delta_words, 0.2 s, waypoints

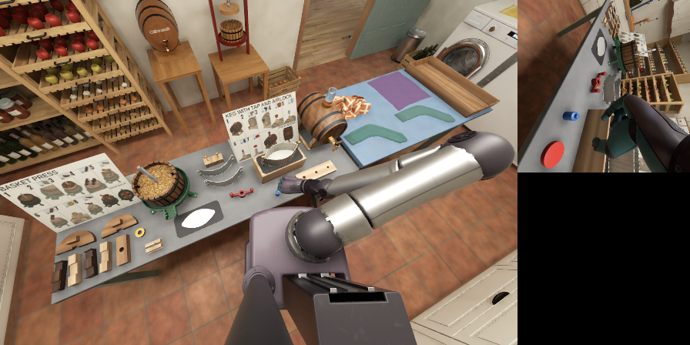R 131 779 318, -5 84 53, -100 0 -9, 22, tips 15 21 125, 16 72 126, 6 44 74, -10 40 66, -21 39 60. Base. Camera 912, 0 89 45, 100 0 0

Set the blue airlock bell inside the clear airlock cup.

R left 22 down 41 near 21 ccw 4 open 1t500501500i500500500m500500500r500500500l500500500 B500500500
